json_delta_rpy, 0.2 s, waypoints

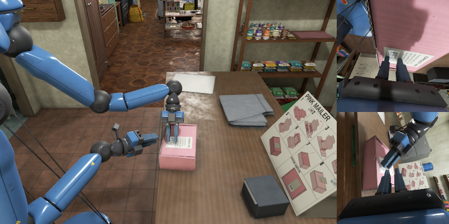R 483 3 945, 93 28 -25, 30 -15 94, 14. L 574 31 891, -24 -51 -83, 89 -46 3, 22. Base. Camera 298 -706 1571, 28 78 -56, 94 -35 -2

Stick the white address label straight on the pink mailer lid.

{"right": {"position": {"x": 1.5, "y": 0.0, "z": -1.2}}, "left": {"position": {"x": 0.1, "y": -0.3, "z": -3.2}, "rotation": {"roll": 0.0, "pitch": 0.2, "yaw": 0.1}}, "base": {"forward": 0.0, "left": 0.1, "turn_left": 0.0}}
